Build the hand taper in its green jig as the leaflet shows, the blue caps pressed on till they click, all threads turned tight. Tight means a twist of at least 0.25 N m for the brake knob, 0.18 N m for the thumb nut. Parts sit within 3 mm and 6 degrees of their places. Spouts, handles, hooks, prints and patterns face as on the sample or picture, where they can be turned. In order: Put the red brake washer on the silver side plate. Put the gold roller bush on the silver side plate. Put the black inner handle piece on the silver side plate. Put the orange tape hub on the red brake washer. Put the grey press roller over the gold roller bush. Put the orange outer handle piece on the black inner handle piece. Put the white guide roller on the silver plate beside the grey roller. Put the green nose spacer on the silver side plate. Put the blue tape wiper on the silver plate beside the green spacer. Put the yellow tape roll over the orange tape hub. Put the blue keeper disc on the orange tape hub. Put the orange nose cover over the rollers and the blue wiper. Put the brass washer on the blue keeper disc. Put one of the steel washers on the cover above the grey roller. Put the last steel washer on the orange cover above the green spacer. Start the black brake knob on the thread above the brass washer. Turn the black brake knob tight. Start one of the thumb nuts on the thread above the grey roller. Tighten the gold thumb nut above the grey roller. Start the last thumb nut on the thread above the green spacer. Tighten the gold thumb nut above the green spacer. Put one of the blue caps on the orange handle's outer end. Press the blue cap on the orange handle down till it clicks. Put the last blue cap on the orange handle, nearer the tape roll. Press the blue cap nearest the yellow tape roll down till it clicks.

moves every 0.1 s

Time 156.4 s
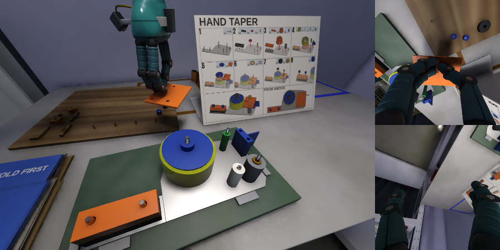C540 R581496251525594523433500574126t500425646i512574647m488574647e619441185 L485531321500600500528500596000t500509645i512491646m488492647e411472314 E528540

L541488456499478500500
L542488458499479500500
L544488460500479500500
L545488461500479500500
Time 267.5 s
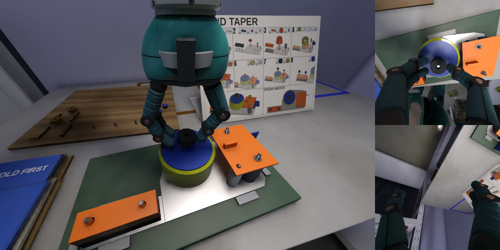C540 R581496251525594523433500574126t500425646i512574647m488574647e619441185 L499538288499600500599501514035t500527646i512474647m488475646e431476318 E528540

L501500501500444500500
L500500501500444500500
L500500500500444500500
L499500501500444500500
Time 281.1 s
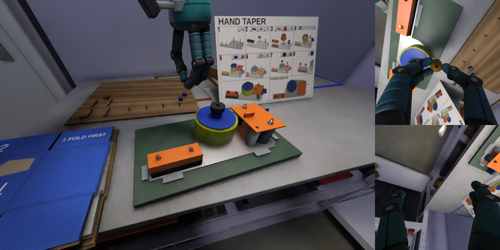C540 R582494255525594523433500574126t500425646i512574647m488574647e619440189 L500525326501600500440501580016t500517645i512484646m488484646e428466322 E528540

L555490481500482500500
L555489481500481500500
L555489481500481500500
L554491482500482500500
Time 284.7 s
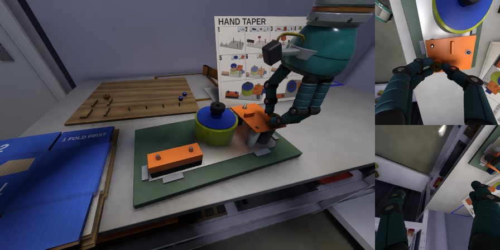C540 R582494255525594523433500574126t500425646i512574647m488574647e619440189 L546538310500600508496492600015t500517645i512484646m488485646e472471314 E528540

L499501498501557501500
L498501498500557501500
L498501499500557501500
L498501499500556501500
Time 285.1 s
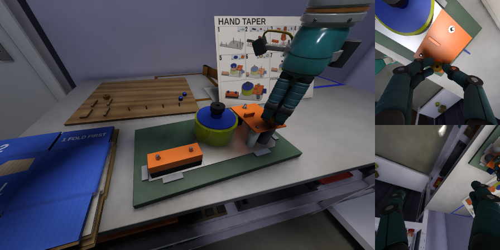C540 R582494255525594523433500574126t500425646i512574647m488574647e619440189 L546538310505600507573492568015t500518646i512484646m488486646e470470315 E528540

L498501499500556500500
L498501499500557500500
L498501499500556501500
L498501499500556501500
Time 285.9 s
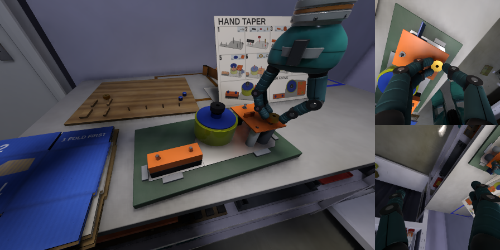C540 R582494255525594523433500574126t500425646i512574647m488574647e619440189 L546538310506600497568494427015t500517645i512484646m488486646e468470316 E528540

L498501500500556501500
L498501501500557501500
L498500501500557501500
L498500501501556501500
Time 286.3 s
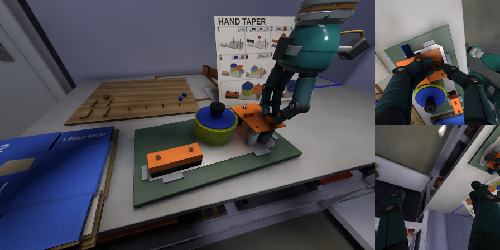C540 R582494255525594523433500574126t500425646i512574647m488574647e619440189 L546538310500600494480495402015t500517645i512483647m488485646e471470315 E528540

L499501501501556500500
L499501501500556501500
L499500501500556501500
L500500501500553501500
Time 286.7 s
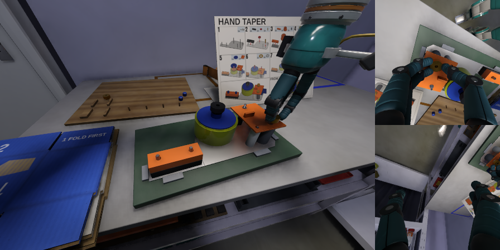C540 R582494255525594523433500574126t500425646i512574647m488574647e619440189 L546538310495600497414494449015t500516645i512483647m488484646e474469313 E528540

L500501501501544500500
L500501500501533500500
L500500500500518500500
Lt500488495i500511496m500508497
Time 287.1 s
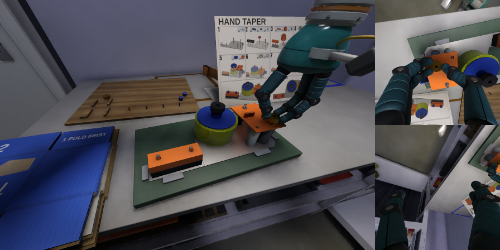C540 R582494255525594523433500574126t500425646i512574647m488574647e619440189 L546538310494600500400494496015t500516645i512483647m488484646e475468313 E528540

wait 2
Lt500494498i500506498m500504499
Lt500499500i500500501m500500501
L500501500500499500500t500501500i500498500m500498500
L500501500500497500500t500502500i500497500m500497500
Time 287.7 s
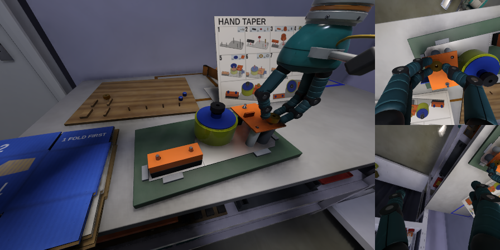C540 R582494255525594523433500574126t500425646i512574647m488574647e619439189 L546538310494600500400494496018t500518645i512482647m488483647e475468313 E528540

L499501500500489500500t500503499i500496499m500496499
L499500500500478500500i500497500m500497500
L500499500500464500500
L500498500499453500500t500501500m500499500
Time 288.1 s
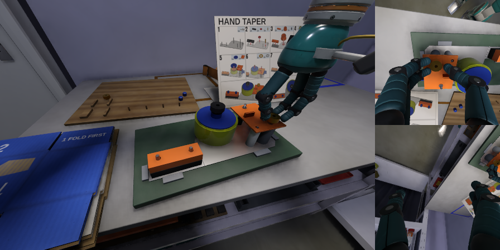C540 R582494255525594523433500574126t500425646i512574647m488574647e619440189 L545538310494600498407494464024t500521645i512479647m488480646e475469313 E528540

L500499500499447500500t500501501m500499500
L499499500500444500500t500502501m500499500
L499499499500443499500
L500500499500443499500
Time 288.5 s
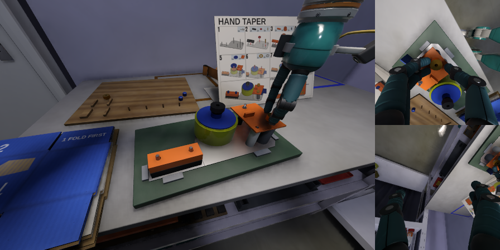C540 R582494255525594523433500574126t500425646i512574647m488574647e619439189 L545537310499600495462495408026t500522645i512479647m488479646e472469314 E528540

L500501499500443500500
L500501499499443500500
L500500500499443499500
L500500499500442500500
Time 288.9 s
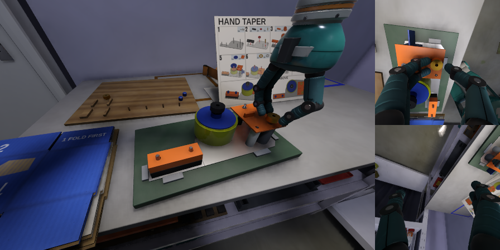C540 R582494255525594523433500574126t500425646i512574647m488574647e619440189 L546538310504600495535494406026t500523646i512479647m488479646e469470316 E528540

L500500499500443500500
L501500499500443500500
L500500500499442500500
L500500500500443499500
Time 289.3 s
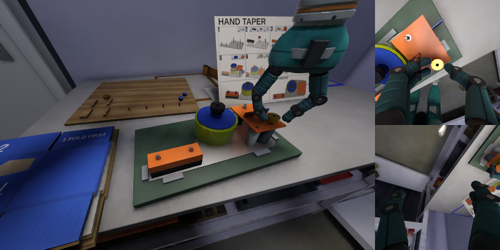C540 R582494255525594523433500574126t500425646i512574647m488574647e619440189 L546538309507600500597493475027t500523646i512479647m488479646e468469316 E528540

L500501500500443499500
L501501500500443500500
L501500500499443500500
L501500500500443500500
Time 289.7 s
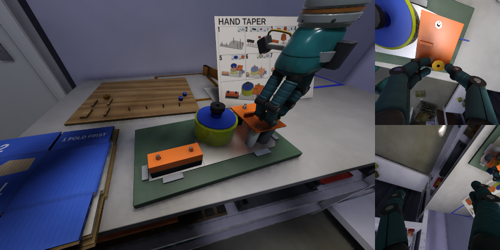C540 R582494255525594523433500574126t500425646i512574647m488574647e619440189 L546538309506600505588492547027t500523646i512479647m488479646e469470316 E528540

L501500500500443500500
L501500500500443499500
L500500501500442499500
L500501501499442499500
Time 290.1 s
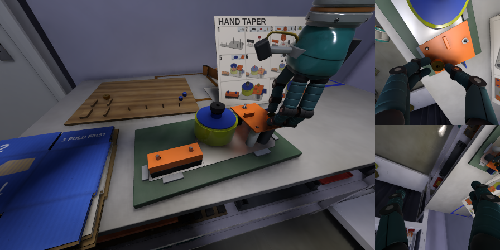C540 R582494255525594523433500574126t500425646i512574647m488574647e619440189 L546538310501600508512492599027t500523646i512479647m488479646e472471314 E528540

L500501501499443500500
L500501501500443500500
L500501500500444500500
L500502500500446499500
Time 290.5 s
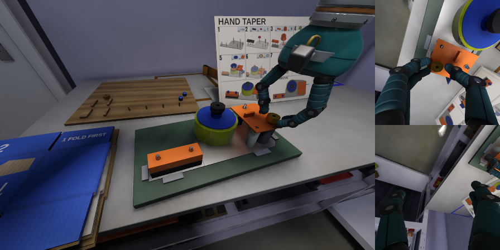C540 R582494255525594523433500574126t500425646i512574647m488574647e619440189 L546538310496600506441492581027t500523646i512479647m488479646e475473313 E528540

L499502501500455499500
L500501500500467500500
L500500500500482500500
hold
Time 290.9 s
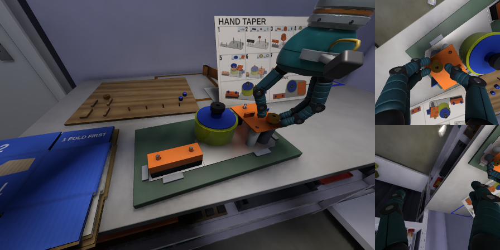C540 R582494255525594523433500574126t500425646i512574647m488574647e619440189 L546539310494600503406493532027t500523646i512479647m488479646e475474312 E528540

hold
hold
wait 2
L500501500
hold
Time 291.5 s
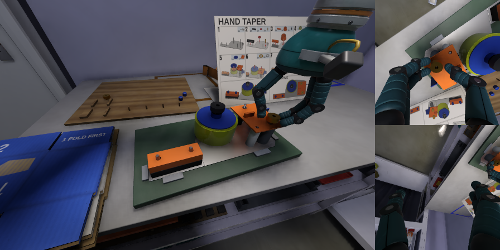C540 R582494255525594523433500574126t500425646i512574647m488574647e619440189 L546539310494600503406493532027t500523646i512479647m488479646e475474312 E528540

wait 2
Lt500495500i500506500m500504500
hold
Lt500495500i500506500m500504500
Lt500495500i500506500m500505500
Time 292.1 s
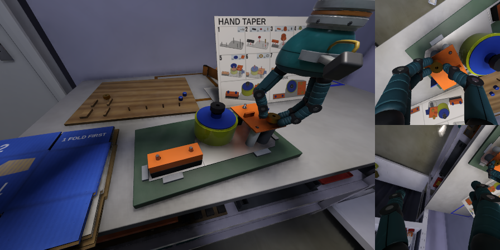C540 R582494255525594523433500574126t500425646i512574647m488574647e619440189 L546539310494600503406493532018t500518646i512484647m488482647e475474312 E528540

Lt500499500i500502500m500501500
Lt500492497i500506497m500505498
Lt500485493i500512495m500511496
Lt500481491i500515493m500514494
L500500500500506500500
L501500500500516500500t500482492i500515494m500514495
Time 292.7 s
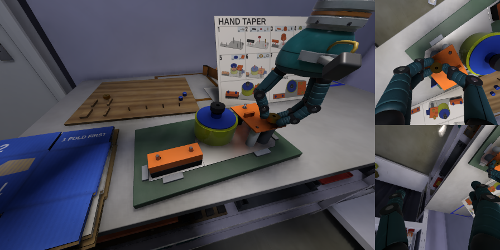C540 R582494255525594523433500574126t500425646i512574647m488574647e619440189 L546539310494600503407493535014t500516645i512486646m488484646e475474312 E528540

L501499499500530500500
L500499499500543500500
L500500500500551501500
L500500499500555501500
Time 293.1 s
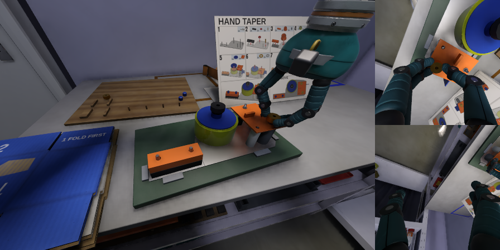C540 R582494255525594523433500574126t500425646i512574647m488574647e619439189 L546539310496600506434493575014t500516645i512486646m488484646e474473313 E528540

L500500499500557501500
L500500498500557500500
L500500498500557500500
L500500498501558500500
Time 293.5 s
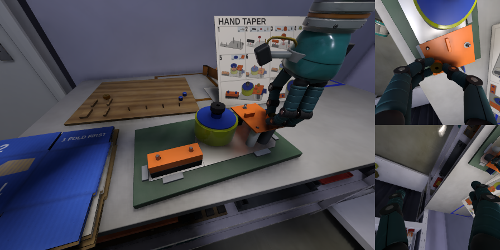C540 R582494255525594523433500574126t500425646i512574647m488574647e619439188 L546539310501600508522492597014t500517645i512486646m488485646e472471314 E528540

L499500498501558501500
L499499498500557501500
L499500498500557501500
L499500498500557500500
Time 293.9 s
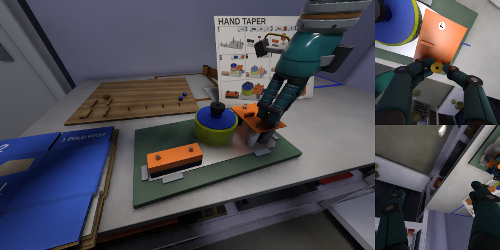C540 R582494255525594523433500574126t500425646i512574647m488574647e619439189 L546539310505600506583492556014t500517645i512486646m488485646e469470315 E528540

L499499498500557500500
L498499498500557501500
L498500498500557501500
L498500498500558501500
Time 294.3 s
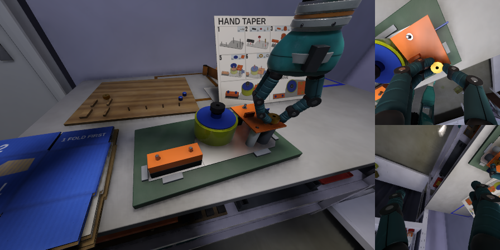C540 R582494255525594523433500574126t500425646i512574647m488574647e619439188 L546539310507600500593493465014t500517645i512486646m488485646e468470316 E528540

L498499498500558501500
L498499499500557501500
L498499499500557500500
L498499499500557500500
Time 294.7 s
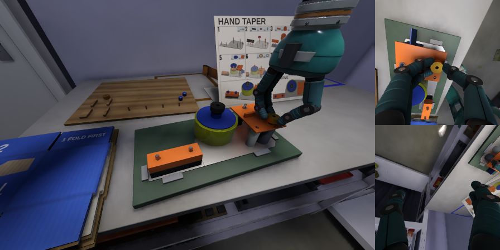C540 R582494255525594523433500574126t500425646i512574647m488574647e619439189 L546539310504600496545494411014t500517645i512486646m488485646e470470315 E528540

L498499499500557501500
L498499500500557501500
L498500500500557501500
L498500500501557501500
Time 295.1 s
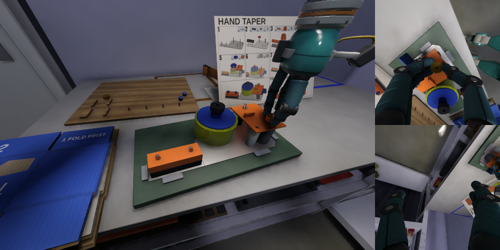C540 R582494255525594523433500574126t500425646i512574647m488574647e619439189 L546539310498600495453495412014t500516645i512486646m488484646e473470314 E528540

L499499500501557501500
L499499500500556501500
L499499500500550501500
L499499500500539500500
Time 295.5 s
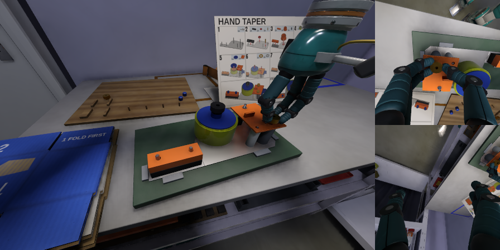C540 R582494255525594523433500574126t500425646i512574647m488574647e619439189 L546539310495600498406494466014t500516645i512486646m488484646e475469313 E528540

L500499500500525500500
L500500500500511500500
hold
hold
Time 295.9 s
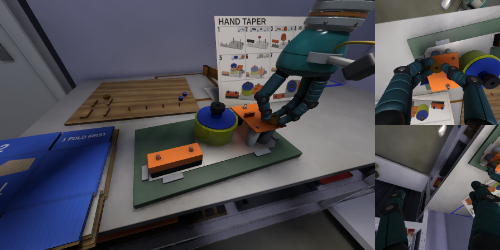C540 R582494255525594523433500574126t500425646i512574647m488574647e619439189 L546539310494600500400494496014t500516645i512486646m488484646e475469313 E528540

Lt500486494i500511496m500510496
Lt500495498i500504499m500503499
L500499500500499501500t500501500i500499500m500499500
L500499500500497501500t500502500i500498500m500498500
L500499500500489500500t500503500i500497500m500497500
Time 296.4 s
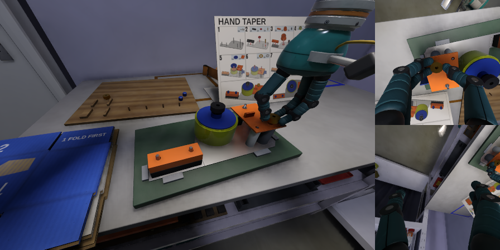C540 R582494255525594523433500574126t500425646i512574647m488574647e619440189 L546539310493600500400493495017t500518645i512484647m488482646e476469312 E528540

L500499500500478499500t500504500i500496500m500496500
L499499500500464499500
L499499500500453500500m500499500
L500498500499447500500
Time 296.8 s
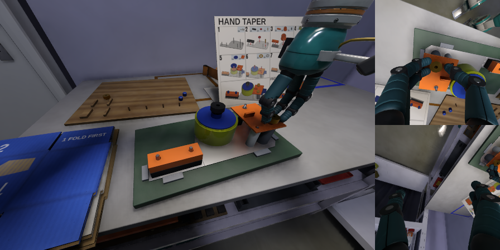C540 R582494255525594523433500574126t500425646i512574647m488574647e619440189 L546539310495600497415495447025t500522645i512480647m488479647e474469313 E528540

L500499500499444499500i500498500
L500500500500443499500
L500500500500443500500
L500499500500443500500m500499500
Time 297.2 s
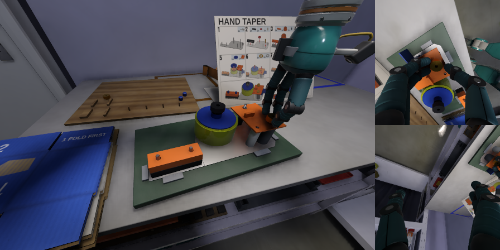C540 R582494255525594523433500574126t500425646i512574647m488574647e619440189 L546538310500600495483495402026t500522645i512478647m488479647e472470314 E528540

L500500500500443500500
L500500499499443499500
L499500499499443499500
L500500499500443500500
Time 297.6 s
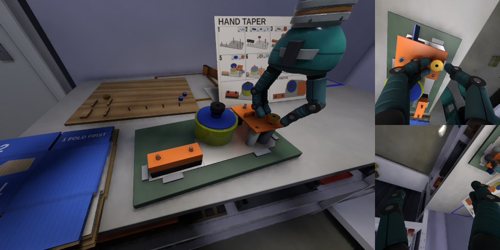C540 R582494255525594523433500574126t500425646i512574647m488574647e619440189 L546538309506600497563494422027t500522645i512478647m488478647e468470316 E528540

L500500500500443500500
L501500500500443500500
L500500500500443500500
L500500499500443499500
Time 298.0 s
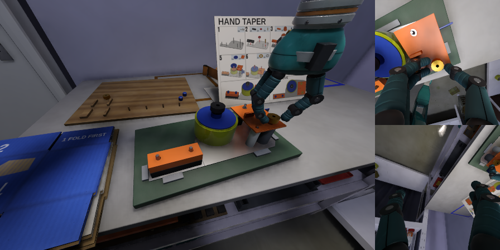C540 R582494255525594523433500574126t500425646i512574647m488574647e619440189 L546538309507600502600493496027t500522645i512478647m488478647e468470316 E528540

L500500500500442499500e503497499
L501500500499442500500
L501500500499443500500
L501500500500443499500
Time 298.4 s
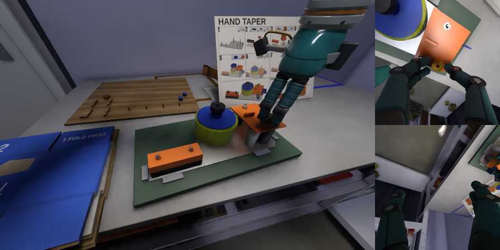C540 R582494255525594523433500574126t500425646i512574647m488574647e619440189 L546538309504600506569492572027t500522645i512478647m488478647e470469315 E528540

L500500500500443499500
L500500500500443500500
L500500500499443500500
L501500500500443499500
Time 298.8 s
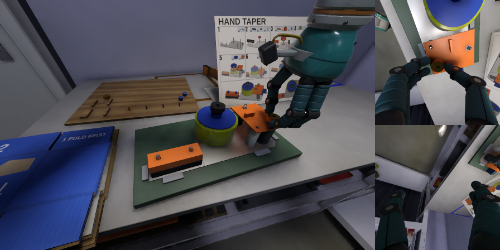C540 R582494255525594523433500574126t500425646i512574647m488574647e619440189 L546538310499600508491492599027t500522645i512478647m488478647e473470314 E528540

L500501501500443499500
L501501501499444500500
L500501500499446500500
L500501500500455500500
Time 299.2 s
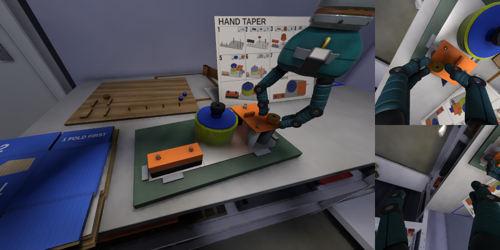C540 R582494255525594523433500574126t500425646i512574647m488574647e619440189 L546539310495600505426493567027t500522645i512478647m488478647e475472312 E528540

L500501500500467500500
L500500500500482499500
L500500500
hold
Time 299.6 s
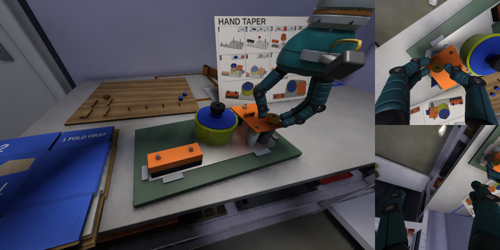C540 R582494255525594523433500574126t500425646i512574647m488574647e619440189 L546539310494600502406494532027t500522645i512478647m488478647e475473312 E528540

hold
Lt500495500i500506500m500505500
hold
Lt500495500i500506500m500505500
Lt500501500i500506500m500505500
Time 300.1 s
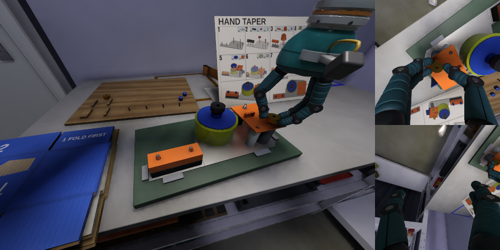C540 R582494255525594523433500574126t500425646i512574647m488574647e619440189 L546539310494600503406494532019t500519646i512483647m488482647e475473312 E528540

Li500501499m500505500
Lt500497499i500502499m500501500
Lt500488496i500506497m500504498
Lt500483494i500511496m500508496
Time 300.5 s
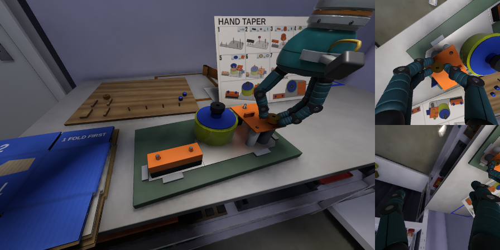C540 R582494255525594523433500574126t500425646i512574647m488574647e619440189 L546539310494600503406494533018t500520646i512484647m488484647e475473312 E528540

L500500500500506500500t500486495i500510497m500508497
L501500499500517501500t500486494i500511496m500509496
L501500499501530501500
L500500499501543500500m500509497
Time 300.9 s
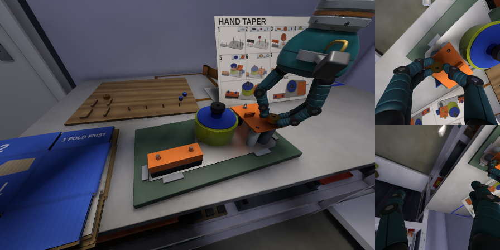C540 R582494255525594523433500574126t500425646i512574647m488574647e619440189 L546539310494600504413493548016t500518645i512485647m488485646e475472312 E528540

L500500499500551500500t500484494i500512496m500510497
L499500498500555501500t500482493i500513495m500511496
L499500498500557501500t500480491i500515494m500512495
L499500498500558501500
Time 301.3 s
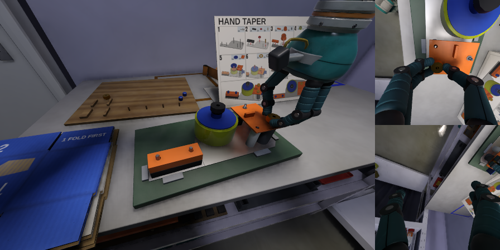C540 R582494255525594523433500574126t500425646i512574647m488574647e619439188 L546539310498600508481492598015t500518645i512486646m488486646e473471313 E528540

L498500498500557500500i500514495
L498500498500557500500
L498500498500557501500
L497500498500557501500
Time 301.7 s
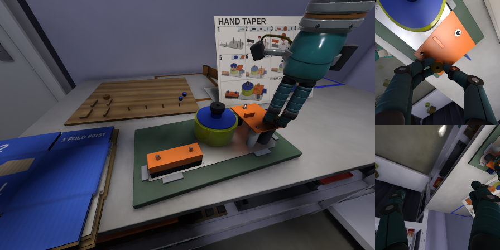C540 R582494255525594523433500574126t500425646i512574647m488574647e619439188 L546539310504600507561492579015t500518645i512486646m488486645e470470315 E528540

L497500498500557501500
L497500499500558501500
L497500499500558501500
L497500499500557501500
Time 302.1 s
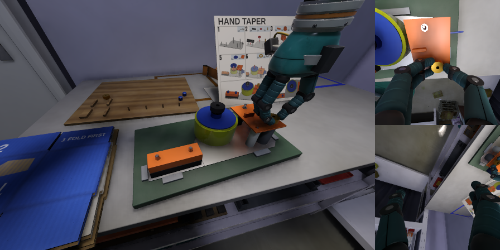C540 R582494255525594523433500574126t500425646i512574647m488574647e619439188 L546539310507600503600493505015t500519645i512487646m488487645e468469316 E528540

L497500500500557501500
L497500500500557501500
L497500500500557501500
L497500500500557501500
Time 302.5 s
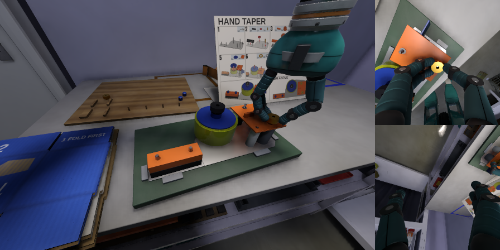C540 R582494255525594523433500574126t500425646i512574647m488574647e619439189 L546539310506600498577494436015t500518645i512486646m488487645e468469316 E528540

L498500501500557501500
L498500501500557501500
L498500500500557501500
L499500500500557501500
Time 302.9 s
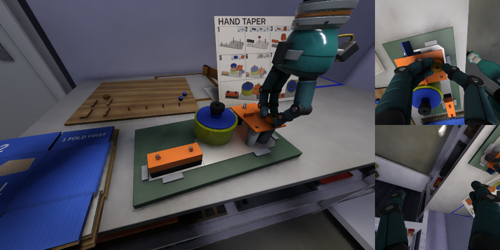C540 R582494255525594523433500574126t500425646i512574647m488574647e619439189 L546539310502600495503495400015t500518645i512486647m488486646e471470315 E528540

L499500500500557501500
L499500500500557501500
L500500500500557501500t500486495i500510496m500508498
L500500500501556500500t500485494i500512495m500509497
